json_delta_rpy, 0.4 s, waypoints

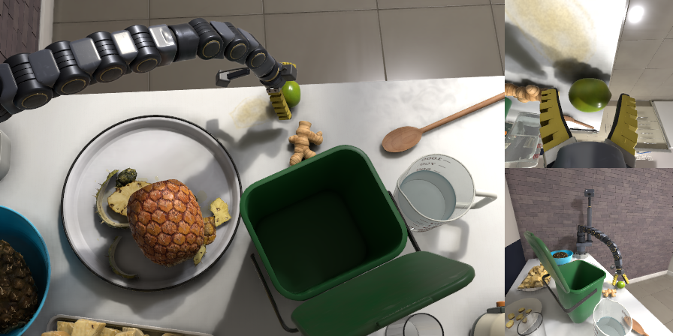R 585 248 34, 42 4 -90, -9 100 0, 69. Camera 612 -240 1138, -6 28 -96, 98 20 0

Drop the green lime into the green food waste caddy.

{"arm": {"position": {"x": 2.7, "y": 0.2, "z": -9.9}, "rotation": {"roll": 0.1, "pitch": -0.1, "yaw": -0.2}, "grip": 0.77}}
